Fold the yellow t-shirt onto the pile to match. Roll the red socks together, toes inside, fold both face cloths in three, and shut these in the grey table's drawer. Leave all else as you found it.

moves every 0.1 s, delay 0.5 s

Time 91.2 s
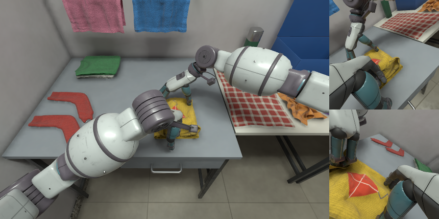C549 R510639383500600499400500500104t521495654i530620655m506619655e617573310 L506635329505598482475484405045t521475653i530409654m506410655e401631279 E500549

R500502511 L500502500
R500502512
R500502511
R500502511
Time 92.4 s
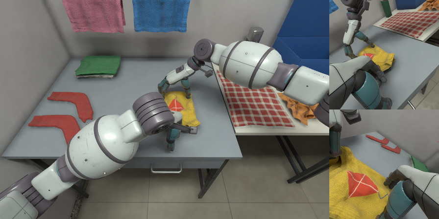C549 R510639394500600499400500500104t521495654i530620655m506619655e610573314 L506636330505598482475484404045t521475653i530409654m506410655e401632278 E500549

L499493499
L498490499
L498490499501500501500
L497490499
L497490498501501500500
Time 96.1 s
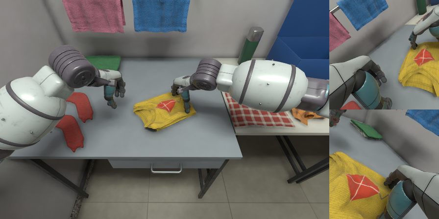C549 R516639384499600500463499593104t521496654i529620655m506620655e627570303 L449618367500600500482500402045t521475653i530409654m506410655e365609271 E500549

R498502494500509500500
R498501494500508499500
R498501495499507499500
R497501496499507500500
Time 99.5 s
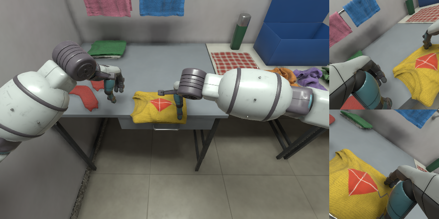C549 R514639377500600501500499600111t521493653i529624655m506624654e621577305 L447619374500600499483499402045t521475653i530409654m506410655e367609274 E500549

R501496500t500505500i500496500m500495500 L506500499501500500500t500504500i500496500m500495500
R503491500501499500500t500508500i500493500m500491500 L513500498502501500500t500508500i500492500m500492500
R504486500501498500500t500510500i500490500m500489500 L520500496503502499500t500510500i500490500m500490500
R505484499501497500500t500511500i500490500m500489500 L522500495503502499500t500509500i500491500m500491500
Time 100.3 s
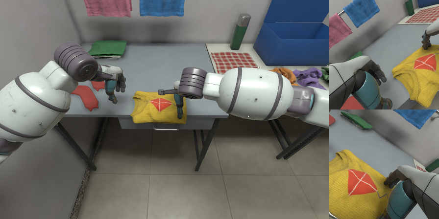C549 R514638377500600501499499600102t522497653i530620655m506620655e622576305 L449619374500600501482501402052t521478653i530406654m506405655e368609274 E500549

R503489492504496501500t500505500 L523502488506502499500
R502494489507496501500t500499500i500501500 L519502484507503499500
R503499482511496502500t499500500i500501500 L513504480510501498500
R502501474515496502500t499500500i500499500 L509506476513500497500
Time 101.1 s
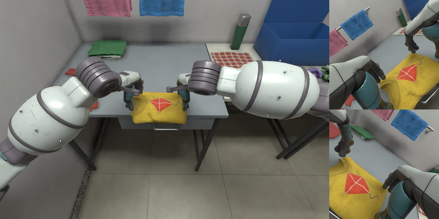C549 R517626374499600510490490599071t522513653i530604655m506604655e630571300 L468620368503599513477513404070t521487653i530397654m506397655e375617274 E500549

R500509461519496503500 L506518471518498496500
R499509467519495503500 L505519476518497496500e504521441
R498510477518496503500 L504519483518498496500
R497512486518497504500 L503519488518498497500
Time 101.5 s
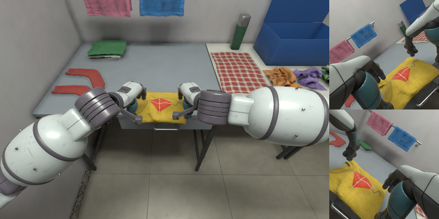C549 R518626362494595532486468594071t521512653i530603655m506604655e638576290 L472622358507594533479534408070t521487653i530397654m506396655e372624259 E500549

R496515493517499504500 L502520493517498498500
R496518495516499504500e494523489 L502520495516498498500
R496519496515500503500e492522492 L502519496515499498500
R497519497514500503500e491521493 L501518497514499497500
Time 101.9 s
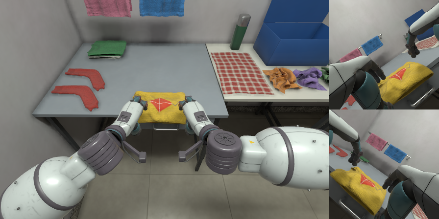C549 R518628348488583555482444581071t521512653i530603655m506604655e644585277 L474628348511583555484556419070t521487653i530397654m506396655e371632235 E500549

R497519497513500503500e491520494 L501517498513499498500
R498519498511500503500 L501517498511499498500
R498516499510500502500 L501515499510499499500
R498515499508500502500 L501514499509499499500
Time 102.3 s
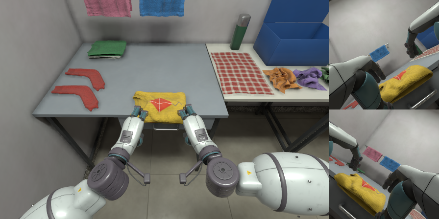C549 R516633344482565574485424563071t521512653i530603655m506604655e643596269 L475635344512565575489576436070t521487653i530397654m506396655e380641211 E500549

R498514499507500502500 L501512499508499499500e519506485
R498513499507500502500 L500511499507500499500e512503492
R498509499505500501500 L500507500505500499500e505501497
L500504500e501501500
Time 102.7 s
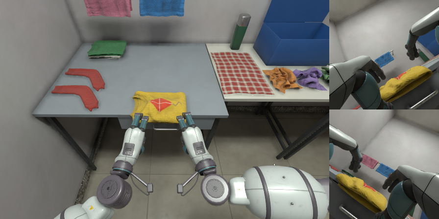C549 R516639344480552583488415551071t521512653i530603655m506604655e640602268 L476640344513553584492585448070t521487653i530397654m506396655e390646199 E500549

Le501500501
hold
L500500500
hold
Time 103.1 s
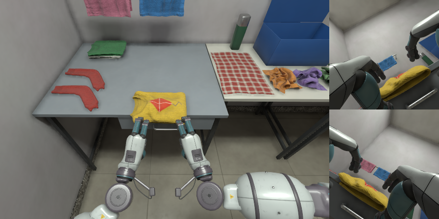C549 R515644344478542588490409541071t521512653i530603655m506604655e637607267 L476644344513543590494590458070t521487653i530397654m506396655e398649193 E500549

Rt500499500i500501500m500501500 Lm500501500
R500500503501500500500t500496500i500504500m500504500 L500500503t500503500i500497500m500497500
R500500506 L500500506501500500500t500504500i500496500m500496500
R500500510501500500500 L500500510
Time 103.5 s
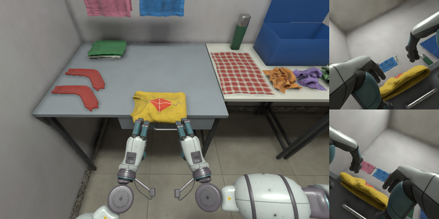C549 R514645344478541589491409540071t521512653i530603655m506604655e636608266 L476645344513541590494591460070t521487653i530397654m506396655e398649193 E500549

R500500512502500500500 L500500512502500500500
R500500515502500501500 L500499515502500499500
R500500517502500501500e495499509 L500500518503500499500
R500500520503500501500 L500500520503500499500
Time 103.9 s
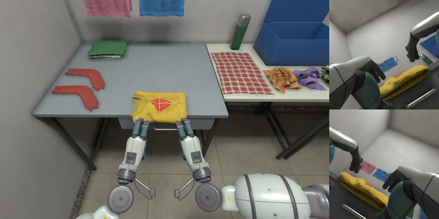C549 R514645344478541589491409539073t521511653i530604655m506605655e636608267 L476645344513541590494591460071t521488653i530396655m506396655e398649193 E500549

R500500522503500500500 L499500522503500500500
R500501522503500500500 L500500522503500500500
R500499521503500501500 L500500521503500500500
R499500518 L500500518
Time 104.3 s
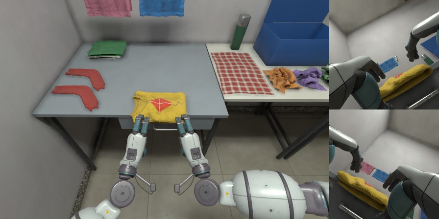C549 R514645349478538590491408537078t521509653i530607655m506608655e635609268 L476645349513539591494592462077t521491653i530393654m506393655e398650197 E500549

R500500516502500501500e495499509 L499500515502500500500
R500500512 L500500512
R500500510501500500500 L500500510501500500500
R500499506501500500500 L501500506
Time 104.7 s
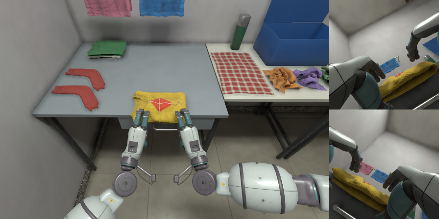C549 R514645357478535591492406533078t521509653i530607655m506608655e632609271 L476645357513535593495594466077t521491653i530393654m506393655e399651206 E500549

L500500502
R500500500
hold
hold
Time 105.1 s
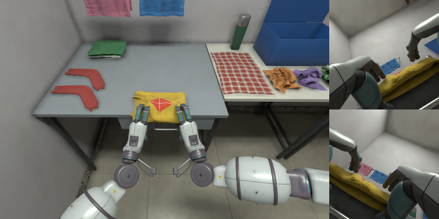C549 R514645364477532592493405531078t521509653i530607655m506608655e630609274 L475645364513532594495595469077t521491653i530393654m506393655e399651213 E500549

hold
hold
L501500500
hold
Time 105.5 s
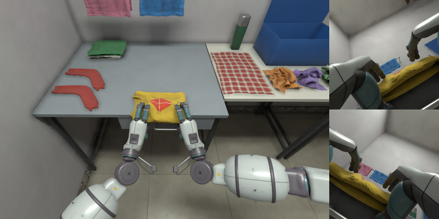C549 R514645365477531592493405530078t521509653i530607655m506608655e630609275 L476645365513531594495595469077t521491653i530393654m506393655e399651214 E500549

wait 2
R500500499t500503500i500499500m500497500 L500500499t500496500i500503500m500503500
Rt500505500i500496500m500495500 L500499499t500494500i500505500m500505500
R500499498t500505500m500495500 L500499498t500494500i500505500
Rt500505500i500496500m500495500 L500499498t500495500i500505500m500505500
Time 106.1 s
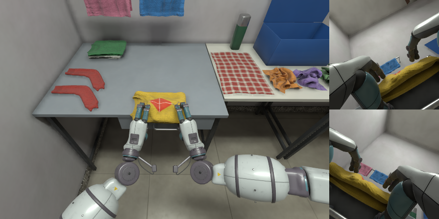C549 R514645365477531592493405530078t521509653i530607655m506608655e630609275 L476645365513531594495595469077t521491653i530393654m506393655e399651214 E500549

R500499498t500504500i500496500m500495500 L500499498t500496500i500505500m500505500
R500499498t500504500i500495500m500495500 Lt500496500i500505500m500505500
R500499498t500504500i500495500m500495500 L500499499t500496500i500505500m500506500
R500499499t500504500i500495500m500495500 L500499498i500505500m500506500
R500499499t500504500i500495500m500495500 L500499498t500496500i500505500m500506500
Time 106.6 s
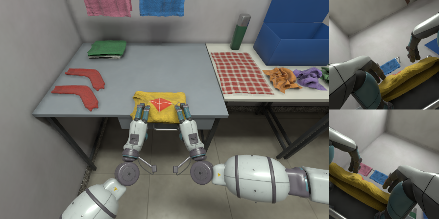C549 R514644365477531592493405530070t521513653i530603655m506603655e630609275 L476644365513531594495595469067t521485653i530398654m506397655e399651214 E500549

R500499498t500504500i500495500m500495500 L500499498i500505500m500506500
R500499498t500504500i500494500m500495500 L500499498t500496500i500505500m500506500
R500499498t500504500i500494500m500495500 L500499498t500496500i500505500m500506500
Rt500504500i500494500m500495500 Lt500496500i500505500m500506500
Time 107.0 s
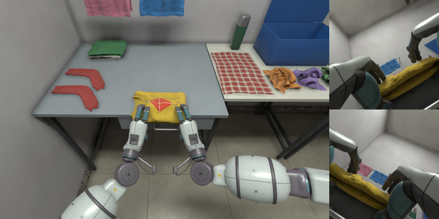C549 R514644364478531592493405530059t521518653i530598655m506597655e630609275 L476644364513531594495595469057t521481653i530404655m506404655e399651213 E500549

R500499498t500504500i500494500m500495500 L500499499t500496500i500505500m500506500
Rt500504500i500494500m500495500 L500499498t500496500i500505500m500506500
R500498498t500505500i500494500m500495500 L500499498t500496500i500505500m500506500
Rt500505500i500494500m500495500 L500499498t500496500i500505500m500506500
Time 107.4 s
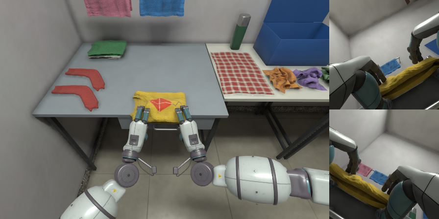C549 R514644363477531592493405530049t521522653i530591655m506591655e630609274 L476644363513531594495595469046t521477653i530410655m506411655e399651213 E500549

R500499499t500505500i500494500m500495500 Lt500495500i500505500m500506500
R500500499t500505500i500494500m500494500 Lt500495500i500505500m500506499
Rt500505500i500493500m500494500 Lt500495500i500505500m500506499
Rt500505500i500493500m500494500 Lt500495500i500505500m500506500
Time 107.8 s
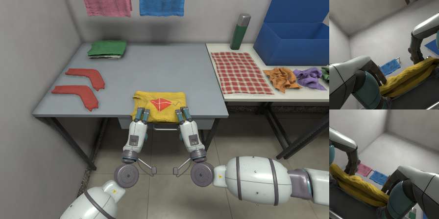C549 R514643363477531592493405530037t522526653i530584655m506584655e630609274 L476643363513532594495595469035t522473653i530416655m506419655e399651212 E500549

Rt500505500i500493500m500494500 Lt500495500i500505500
Rt500506500i500493500m500494500 Lt500495500i500505500m500505500
Rt499506500i500493500m500494500 Lt499495500i500505500m500506500
Rt499506499i500492499m500494499 Lt499495500i500506500m500506500
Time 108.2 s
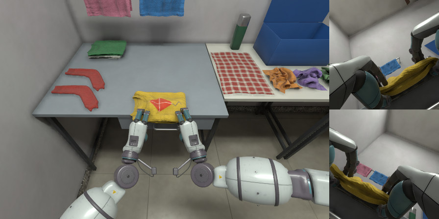C549 R514643362477531592493405530025t522532653i530577655m506578655e631609274 L476643362513531594495595469023t522468653i530422655m506426655e399651211 E500549

Rt500506499i500492498m500494499 Lt500494500i500506500m500506500
Rt500507499m500494499 Lt500494500i500506500m500506499
Rt500502500i500496499m500494500 Lt500493499i500507499
Rm500493499 Lt500495499i500505499m500504498
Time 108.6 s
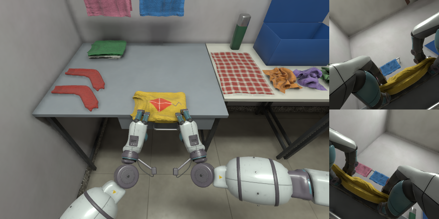C549 R514643362477531592493405530012t522538654i530569656m506571655e631609274 L476643362513531594495595469012t522462653i530428655m506431655e399651212 E500549

Rt501512497i499490497m500495497 Lt501486496i500509496m500508496
Rt501522493i499484494m501492495 Lt502477493i499514494m501510495
Rt502530490i499480492m501491494 Lt503471490i499518493m501512494
hold
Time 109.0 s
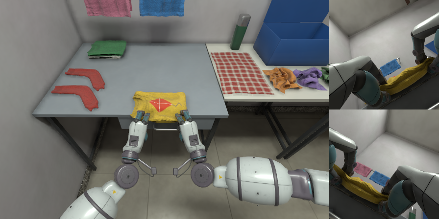C549 R514643362477531592493405530006t522540654i530565656m506567656e631609274 L476643362513531594495595469005t521460654i530433656m506435656e399651212 E500549

Li499518493
Ri491487494 Lt503472490
hold
Ri493486494
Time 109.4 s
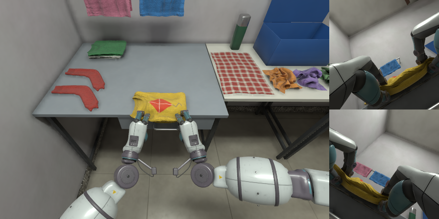C549 R514643362477531593493405530003t522541654i531564655m506565655e631609274 L476643362513531594495595469002t521458654i530435655m505436656e399651212 E500549

Ri497484493
Ri498482492
hold
hold
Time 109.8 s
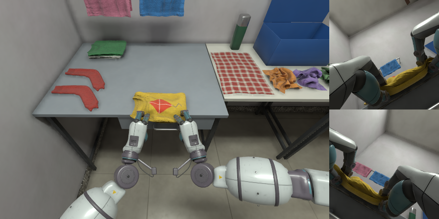C549 R514643362477531593493405530001t520541654i533561654m505565655e631609274 L476643362513531594495595469002t521458654i529435655m505437656e399651212 E500549

hold
hold
hold
hold
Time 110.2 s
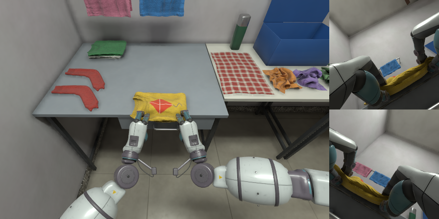C549 R514643362477531592493405530002t517542653i526564655m505565655e631609274 L476643362513531594495595469002t520458654i528435655m505437656e399651212 E500549

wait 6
R501499501 L499499501
R501494502e500506484 L499494501501500500500e495492505
R501487502e499509472 L499486502e492484508
R501480502e498506466 L500478502e491476509
R500473501501500500500e497500469 L500473501500500500500e494475506
R500469501e496496471 L500469501e495474505
R500472500e495492476 L500472501e497475504
R500475500e495488481 L500475501501500500500e497474503
R500475500501500500500e494486483 L500475501e497474503
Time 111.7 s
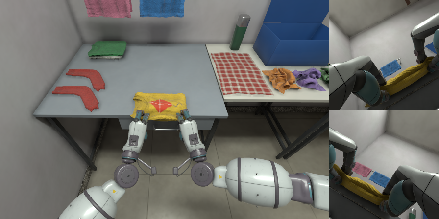C549 R514642363478531592493405530002t517543653i526564655m505565655e631613269 L476642363513530594495595470002t521458654i528435655m505437656e397650213 E500549

R500475501e494485485 L499475501e497473503
R500476500e494484485 L499476500e498473502
R500476500e494483486 L500477500500500500500e498473501
R500476500e493483486 L500476500e499473502
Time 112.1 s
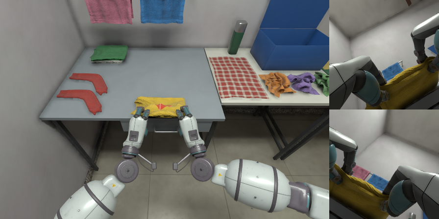C549 R514640367478530593493405529002t517543653i526564655m505565655e629621261 L476640367513530594495595470002t521458654i528435655m505437655e395650219 E500549

R500478500501500500500e493483486 L500478500e499473501
R501478500e492483485 L500479500500500500500e499473501
R500479499e492483484 L500478500e499473501
R500479499e490484483 L500479499e500473500
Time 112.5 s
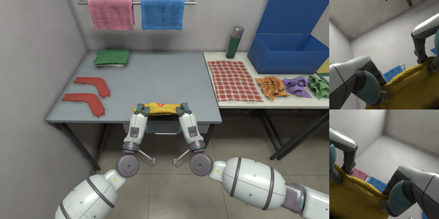C549 R514641372478529593492404528002t517543653i526564655m505565655e627626260 L476641372514529595495596471002t521458654i528435655m505437655e394650225 E500549

R500484498499500500500e489486481 L500484498499500500500e500474498
R500489498498500500500e488488480 L500489497e501475497
R500498496e488494480 L500499496498500500500e501481496
R500505496498500500500e490502483 L500505497498500500500
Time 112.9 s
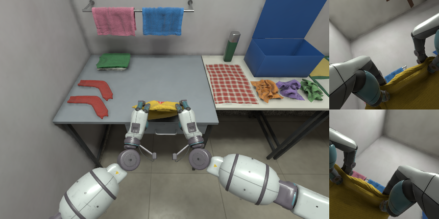C549 R514643379478528593493404527002t517543653i526564655m505565655e624630261 L476643379514529595496596472002t521458654i528435655m505437655e393651232 E500549

R500508497e495506489 L500507498
hold
hold
hold
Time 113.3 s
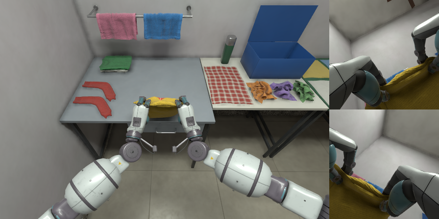C549 R514646389477529593493404528002t517543653i526564655m505565655e620635264 L476646388514529595496596472002t521458654i528435655m505437655e393651242 E500549

hold
hold
hold
hold
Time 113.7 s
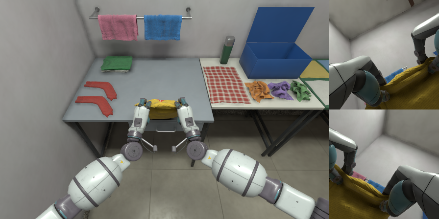C549 R514652391477531592493405530002t517543653i526564655m505565655e617639262 L476652391514531594496595470002t521458654i528435655m505437655e393651245 E500549

hold
hold
hold
hold
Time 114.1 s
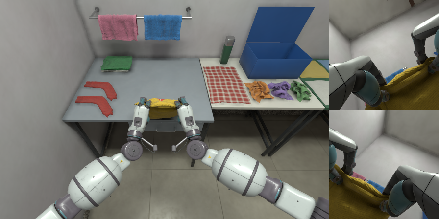C549 R514651391477531592493405530002t517543653i526564655m505565655e617638263 L476651391514531594496595470002t521458654i528435655m505437655e393651245 E500549

hold
hold
hold
hold
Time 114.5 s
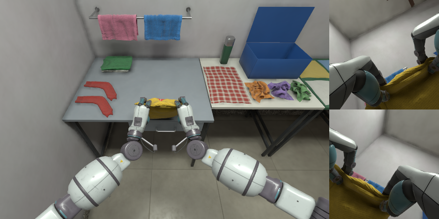C549 R514651391477531592493405530002t517543653i526564655m505565655e617638263 L476651391514531594496595470002t521458654i528435655m505437655e393651245 E500549

hold
hold
hold
hold
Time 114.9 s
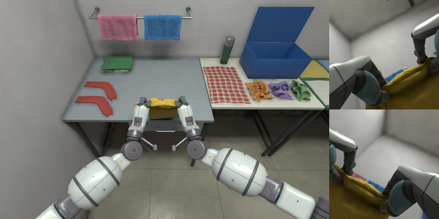C549 R514651391477531592493405530002t517543653i526564655m505565655e617638263 L476651391514530594496595470002t521458654i528435655m505437655e393651245 E500549

hold
hold
hold
hold
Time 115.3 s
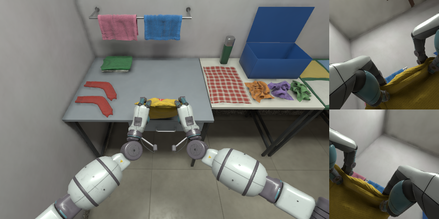C549 R514651391477531592493405530002t517543653i526564655m505565655e617638263 L476651391514530594496595470002t521458654i528435655m505437655e393651245 E500549

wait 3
R498499503 L497498503497499501500
R495497506499500500500 L495496507495499501500
R492495510 L492494511492499501500
R491494512498500500500 L490494513491499501500
R488494515498499500500 L487492515489499501500e497497506
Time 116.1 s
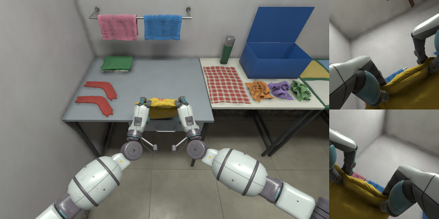C549 R514651391477531592493405530002t517543653i526564655m505565655e617638263 L476651391514530594496595470002t521458654i528435655m505437655e393651245 E500549

R487492517498499499500 L486490518487499502500e487490516
R486491518498499499500 L485488519486499502500e478482527
R486493517498500499500 L486490520486499502500e472476533
R487494516498500500500 L487492517487499502500
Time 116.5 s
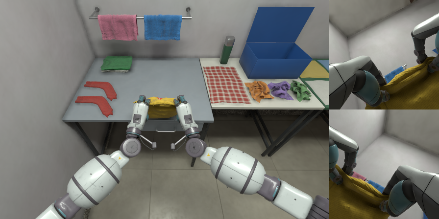C549 R512650393477532592492405531002t517543653i526564655m505565655e615639264 L474650393513536592495593464002t521458654i528435655m505437655e394652244 E500549

R490494514498500500500 L488492515489499502500
R492494510 L491494511491499501500
R494496507499499499500 L493495508493499501500
R497497504 L496497504
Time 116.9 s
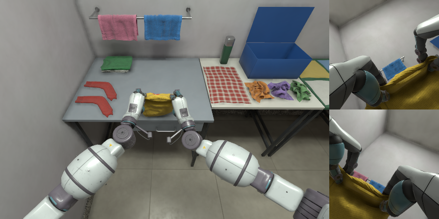C549 R507647400477534591491406533002t517543653i526564655m505565655e611639270 L469647400511551585494586449002t521458654i528435655m505437655e390649250 E500549

L498498502498500500500
L500500500499500500500
hold
hold
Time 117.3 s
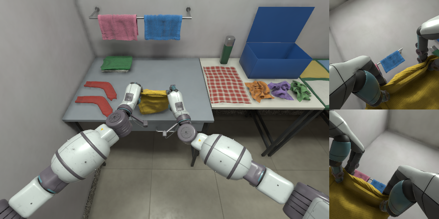C549 R502645405477537590491407536002t517542653i526564655m505565655e607640274 L464644405508564576493577436002t521458654i528435655m505438655e381639261 E500549

hold
hold
hold
L500500500
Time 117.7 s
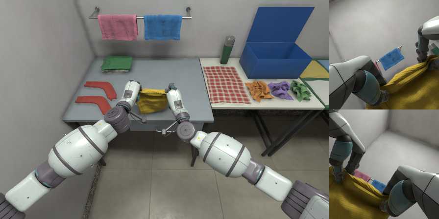C549 R501644406476537590490407536002t517542653i526564655m505565655e606640275 L463644407508567574493574433001t521458654i528435655m505438655e379637264 E500549

Le511511492
Le524523484
Le532529479
Le535528479
L500499500e537526480
Le538524481
L500501500e539522483
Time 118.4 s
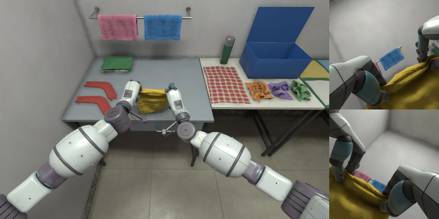C549 R501644406476537590490407536002t517542653i526564655m505565655e606640275 L463644407508567573493574433001t521458654i528435655m505438655e381638263 E500549

Le540520485
Le540517486
Le540515487
L500499500e540513489
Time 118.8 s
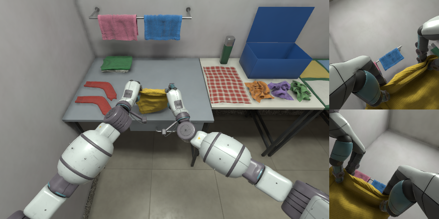C549 R501644406476537590490407536002t517542653i526564655m505565655e606640275 L463644406508567574492574433001t521458654i528435655m505438655e393649255 E500549

Le540512490
Le540511491
Le531507494
hold
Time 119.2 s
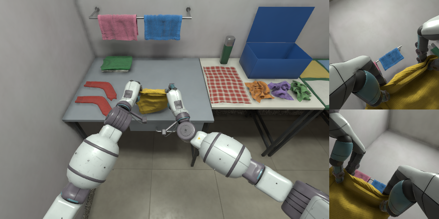C549 R501644406476537590490407536002t517542653i526564655m505565655e606640275 L463644406508567574492574433001t521458654i528435655m505438655e408657249 E500549

L500500500
L500501500
hold
hold
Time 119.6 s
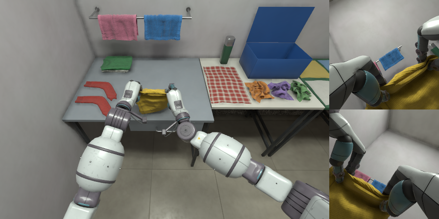C549 R501644406476537590490407536002t517542653i526564655m505565655e606640275 L463644406508567574493574433001t521458654i528435655m505438655e424661245 E500549

hold
hold
hold
hold
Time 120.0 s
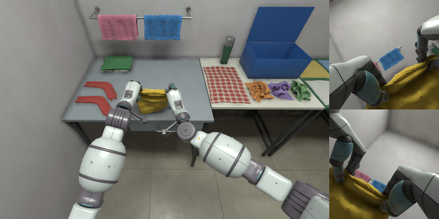C549 R502644406476537590490407536002t517542653i526564655m505565655e606640275 L463644406508567574493574433001t521458654i528435655m505438655e428662244 E500549

hold
hold
hold
hold
hold
